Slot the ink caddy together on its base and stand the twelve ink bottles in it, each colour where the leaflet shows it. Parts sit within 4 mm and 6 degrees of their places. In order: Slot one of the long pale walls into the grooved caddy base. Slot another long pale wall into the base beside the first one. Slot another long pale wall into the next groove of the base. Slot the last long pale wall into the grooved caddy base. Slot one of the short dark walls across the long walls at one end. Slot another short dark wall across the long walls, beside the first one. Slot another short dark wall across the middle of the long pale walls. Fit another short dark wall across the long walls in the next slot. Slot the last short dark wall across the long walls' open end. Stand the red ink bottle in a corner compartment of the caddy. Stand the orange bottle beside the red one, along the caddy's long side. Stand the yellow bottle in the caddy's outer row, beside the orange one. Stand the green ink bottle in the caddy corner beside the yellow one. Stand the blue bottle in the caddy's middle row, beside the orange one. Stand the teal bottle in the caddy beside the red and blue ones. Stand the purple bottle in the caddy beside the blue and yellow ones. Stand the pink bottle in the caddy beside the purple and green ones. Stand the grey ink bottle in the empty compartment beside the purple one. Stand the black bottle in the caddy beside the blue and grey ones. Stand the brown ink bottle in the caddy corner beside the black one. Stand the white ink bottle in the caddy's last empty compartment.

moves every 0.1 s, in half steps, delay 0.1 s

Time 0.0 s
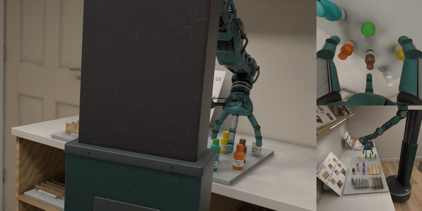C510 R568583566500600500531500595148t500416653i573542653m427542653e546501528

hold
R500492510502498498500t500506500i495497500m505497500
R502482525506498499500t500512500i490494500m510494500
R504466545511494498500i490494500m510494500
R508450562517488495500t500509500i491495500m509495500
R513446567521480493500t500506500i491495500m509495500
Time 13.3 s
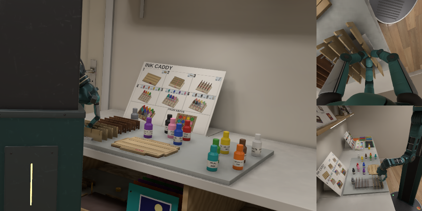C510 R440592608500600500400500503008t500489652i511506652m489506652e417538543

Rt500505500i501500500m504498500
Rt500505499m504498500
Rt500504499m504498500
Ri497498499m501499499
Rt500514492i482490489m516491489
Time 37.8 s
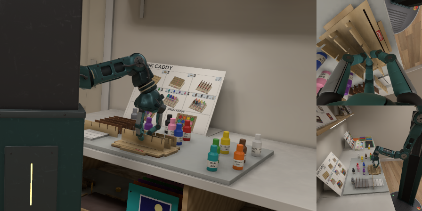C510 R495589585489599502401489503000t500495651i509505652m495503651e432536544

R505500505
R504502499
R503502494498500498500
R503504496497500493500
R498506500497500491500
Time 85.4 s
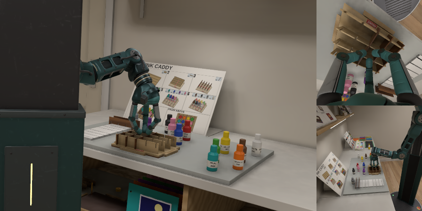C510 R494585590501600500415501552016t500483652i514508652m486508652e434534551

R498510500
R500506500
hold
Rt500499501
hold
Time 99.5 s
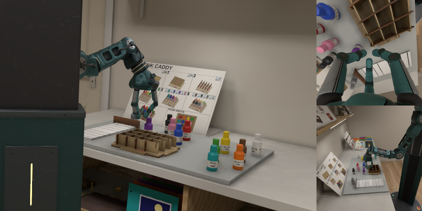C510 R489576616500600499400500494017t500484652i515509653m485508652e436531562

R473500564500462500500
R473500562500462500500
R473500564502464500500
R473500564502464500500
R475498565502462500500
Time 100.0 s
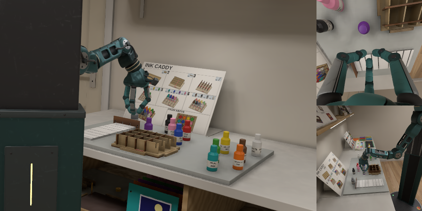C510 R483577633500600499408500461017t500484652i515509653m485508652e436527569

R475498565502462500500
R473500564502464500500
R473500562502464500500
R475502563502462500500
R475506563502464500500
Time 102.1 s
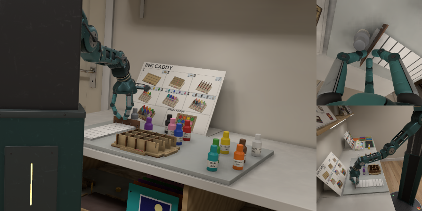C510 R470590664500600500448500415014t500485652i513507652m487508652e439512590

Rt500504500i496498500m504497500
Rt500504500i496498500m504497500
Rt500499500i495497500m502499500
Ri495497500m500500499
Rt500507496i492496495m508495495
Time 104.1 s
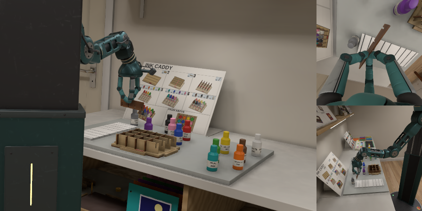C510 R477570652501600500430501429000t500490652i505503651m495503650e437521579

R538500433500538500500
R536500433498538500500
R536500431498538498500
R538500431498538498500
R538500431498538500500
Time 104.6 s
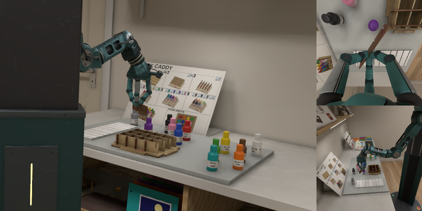C510 R486570634501600501410501457000t500490652i505503651m495503650e438526570

R538498433498536500500
R536498433498536498500
R536498433498538498500
R536498433500538500500
R538498433500538500500
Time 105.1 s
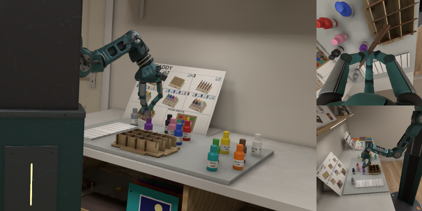C510 R496570616502600500401502490000t500490652i505503651m495503650e439529563

R538498433498536498500
R536500431498536498500
R536500431498538500500
R536498433500538500500
R538498433500538500500
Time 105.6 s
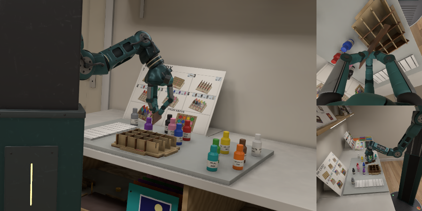C510 R506569598502600499403503524000t500490652i505503651m495503650e442530558

R535502435498536498500
R529520446498530498500
R521540459498522500500
R512546478500512500500
R503538494
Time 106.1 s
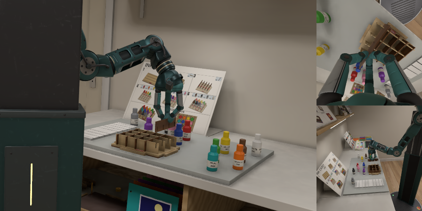C510 R514573583502600498414503551000t500490652i505503651m495503650e446530554

R500522500
hold
R500500500
hold
hold
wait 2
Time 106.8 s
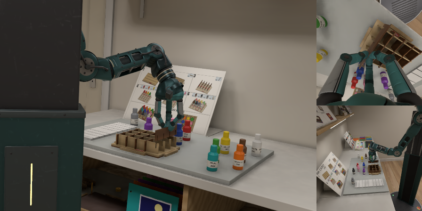C510 R514579582503600498415503553000t500490652i505503651m495503650e445530554

R500504500502500502500
R500510500505498505500
R500516500
R500520500
R500522502
R500520502t500524484i472484475m527484476
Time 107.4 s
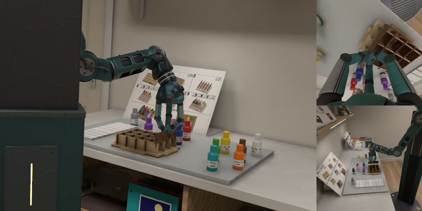C510 R514582582501600501414500552000t500490652i505503651m495503650e445531553

R500516500t500509496i489494494m510494494
R500510500t500499500i501500500m499500500
R500506500t500499500
R500504500t500499499i501501499m499501499
Rt500499499i501501499m499501499
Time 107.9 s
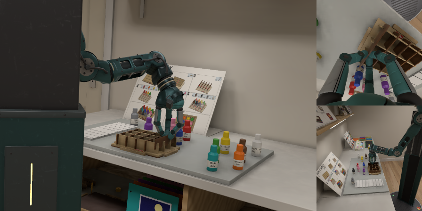C510 R514586582501600501414500552003t500487653i507504652m493504651e445531553

Rt500496499i505503500m495503500
Rt500495500i506504501m495503501
Ri506504501m495503502
Rt500500501
Rm498501501
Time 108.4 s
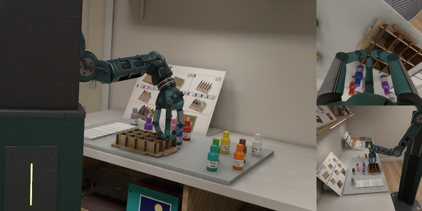C510 R514586582501600501414500552014t500482652i513507652m488507651e445531553

Rm498501500
hold
hold
R490494490
R479490482
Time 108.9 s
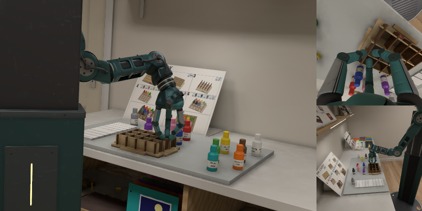C510 R514586582501600501414500552017t500484653i515508652m486508652e445531553

R476494488
R482498501
R489508506
R497514506
R500512502
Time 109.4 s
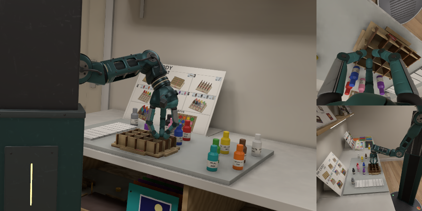C510 R510585581501600501414500552017t500484652i515508652m485508652e441532551

hold
R498506500502500502500t500498501
Rt500497501
hold
hold
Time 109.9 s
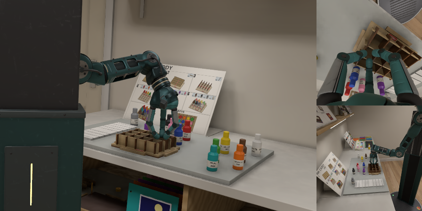C510 R510586581501600501414500552016t500485652i515508652m485508652e441532551

R500502500
R500494500t500497502
R500480500t500497502
R502466502t500496500i503502500m497502500
R508458515500492500500t500496499i504502500m496503500
R517456533500482500500t500497499i504502500
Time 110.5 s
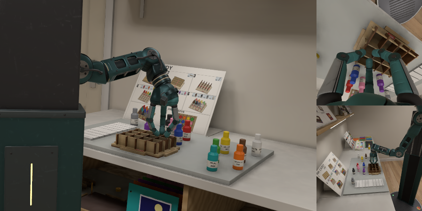C510 R510582581500600501414500552019t500481653i515509652m485509652e442532551

R526470549500472500500
R533488558498466500500
R534498563498464500500
R534496563500466500500
R534496563502466500500
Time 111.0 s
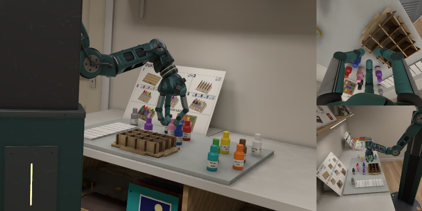C510 R517576594500600500404500529027t500478652i519511652m481511652e449528558

R532496562500464498500
R532496564500464498500
R534496565500464500500
R534496563502466500500
R534496561502466498500
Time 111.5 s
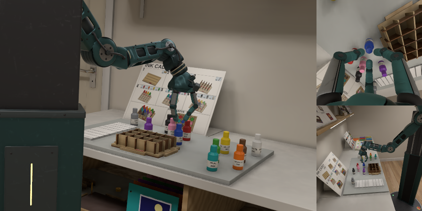C510 R526575610500600499400500497027t500478652i519511652m481511652e458519568

R531496556500468498500
R526498549500472498500
R518504538502480500500
R512508522502486500500
R507506509
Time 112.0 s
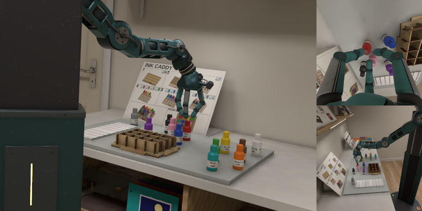C510 R533575624500600499404499471027t500478652i519511652m481511652e467506576

R502502502
hold
hold
hold
hold
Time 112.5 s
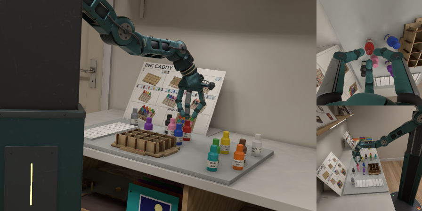C510 R534575625500600500405500468027t500478652i519511652m481511652e469504577

hold
R500514500
R498528498t500503500i498499500m502499500
R498534498t500505500i496498500m504498500
R500530500t500505500
R502518500t500505500i496498500m504498500
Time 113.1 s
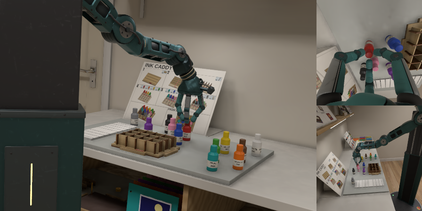C510 R534580625500600500405500468024t500480652i517510652m482510652e470501578

R500506500t500505500i496497500m504498500
Rt500501500i496497500m501499500
R498500500t500506497i491495496m508495496
Rt500519489i477487484m523487484
Rt500528481i467481471m534481472
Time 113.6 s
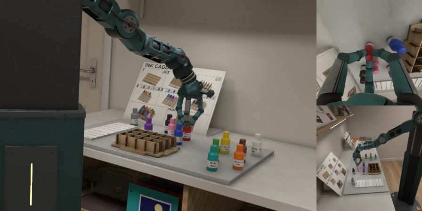C510 R534582625500600500405500468016t500484653i514508653m485509653e472498580

Rt500523487i473484479m528484480
Rt500522487m527485481
hold
Rm527484480
R500496500t500523486i472484478m528484479
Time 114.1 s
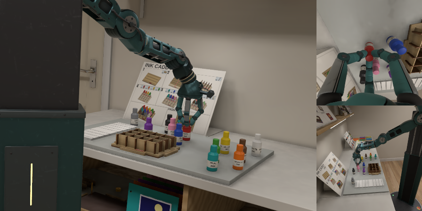C510 R534582625500600500405500468013t500486652i513507652m487508651e472498580

R500482500
R500464500i471483477m529483478
R498438500t500524485i470483476m529483477
R492420497t500525485m530482477
R472424487t500526483i468482473m532481474
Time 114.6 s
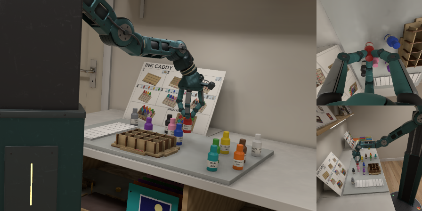C510 R534573625500600500405500468013t500486651i513507652m487508651e468504577

R449436475t500530480i464479468m536479469
R427462463
R412484457i464479467m535479469
R402498453498500502500
R402500453
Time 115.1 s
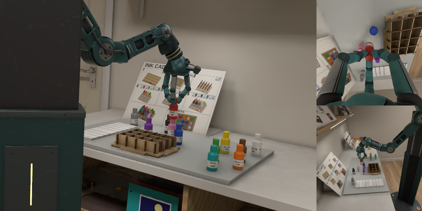C510 R517562617500600501405501468013t500486651i513507652m487508651e456520569

R404502453
R404504453
R418516460
R436530469
R463538481
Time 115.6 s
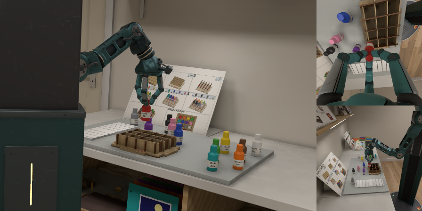C510 R493563606500600500405500468013t500486651i513507652m487508651e438532556

R487538494
R500526500
hold
R500502500
hold
